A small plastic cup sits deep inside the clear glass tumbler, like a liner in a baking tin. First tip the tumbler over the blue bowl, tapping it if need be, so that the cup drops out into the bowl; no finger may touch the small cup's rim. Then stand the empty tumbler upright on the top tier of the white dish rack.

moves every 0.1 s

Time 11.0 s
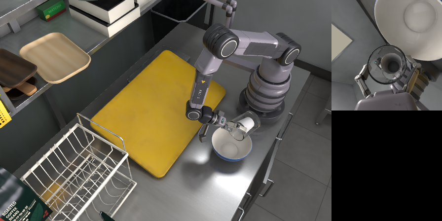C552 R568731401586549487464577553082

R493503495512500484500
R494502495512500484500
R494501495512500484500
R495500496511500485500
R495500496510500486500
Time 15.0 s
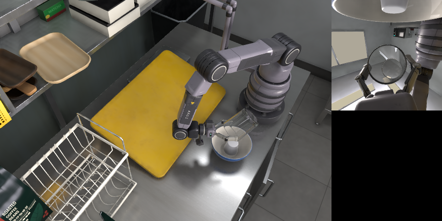C552 R562724396600503498501529596082

R483472486494500516500
R479470485494500517500
R475468485493500517500
R472469485493500517500
R470470486493500517500
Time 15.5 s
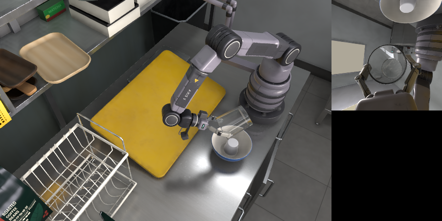C552 R551708389594534497490539592082

R469470487494500517500
R468471488494501518500
R467472489494501518500
R467473490493501517500
R467474490493501517500
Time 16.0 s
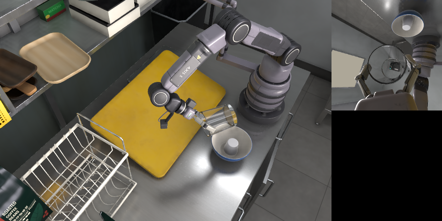C552 R534693383578562490477544587082

R468475490493501517500
R468475490494501518500
R468476491494501518500
R468477492493501517500
R469478492493501517500
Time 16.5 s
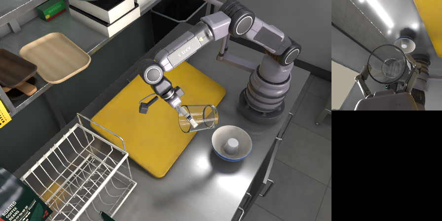C552 R517680378554582480463544582082

R469479492493501517500
R469479493493501517500
R469479493493502517500
R469480493493502518500
R470481493493501518500
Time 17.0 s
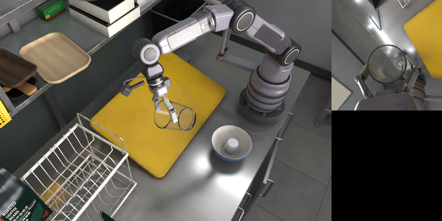C552 R498668374521592467450539577082

R470481493493501518500
R470481493494502517500
R469482493494502517500
R469483493493501517500
R468484493493501518500
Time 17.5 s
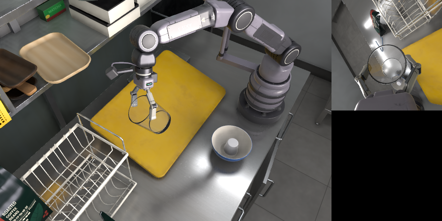C552 R484660370493590457441532574082

R468484493493501518500
R468485492493502518500
R467486492493502518500
R465489492493501518500
R464491492494501518500
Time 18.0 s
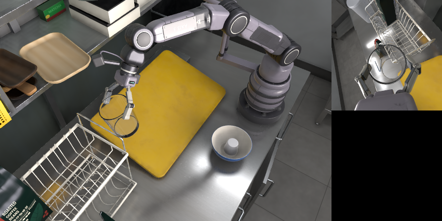C552 R466653366464576447434520573082

R463493492494501518500
R462498492494501518500
R460508491494500517500
R460518492495500516500
R467529495498500512500
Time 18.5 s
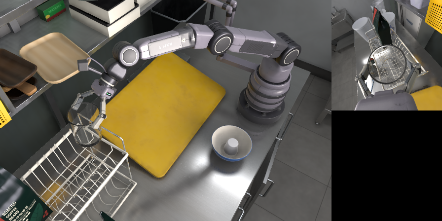C552 R446655362442556440431505572082

R478535497500500507500
R488536499501499503500
R494531500
R498523501501499499500
R500515500
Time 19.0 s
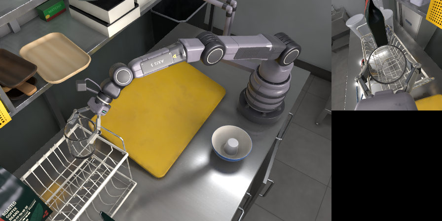C552 R439671361439553440430500571082

R501507500
hold
hold
hold
R500503500501501499500
R500508500503501498500
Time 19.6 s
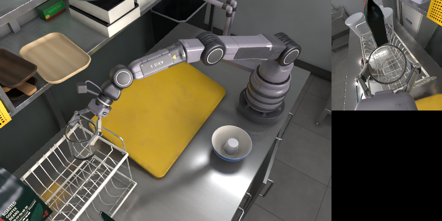C552 R439673361440554441430500572082

R501515499504502497500
R501519499504502496500
R501520499504502495500
R500519500504502496500
R500515500
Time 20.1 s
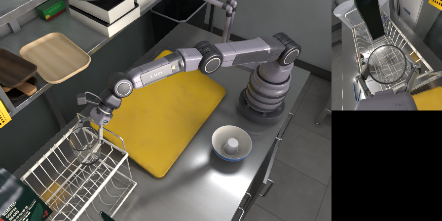C552 R439683361442562447433500574082

R500511500501501499500
R500506500
R500504500
hold
hold
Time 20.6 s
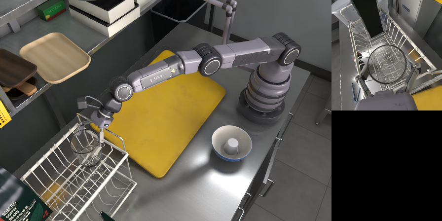C552 R439686361442563448433500574082

R500502500501500500510
R500501500
hold
R500499500
R501497501
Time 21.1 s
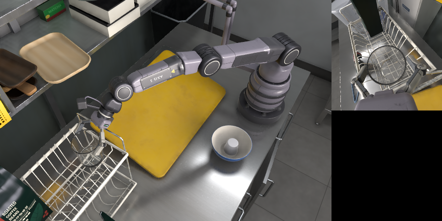C552 R439686361442563449433500575092

R503493502
R505488505
R508484508
R513479512
R517475515
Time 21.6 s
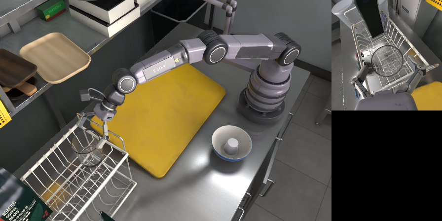C552 R443679364442563449433500575092

R519474517
R519477517
R515482514
R510487509
R506493505
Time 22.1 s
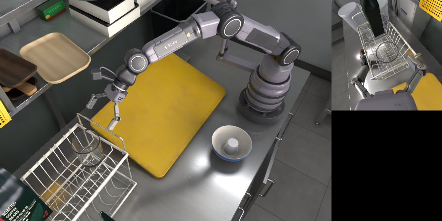C552 R451669371442563449433499575092

hold
hold
hold
hold
hold
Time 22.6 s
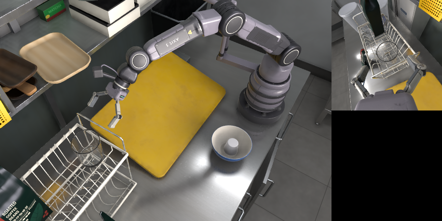C552 R452668372442563449433499575092

hold
hold
hold
hold
hold
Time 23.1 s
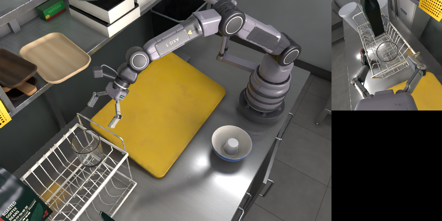C552 R452668372442563449433499575092

done
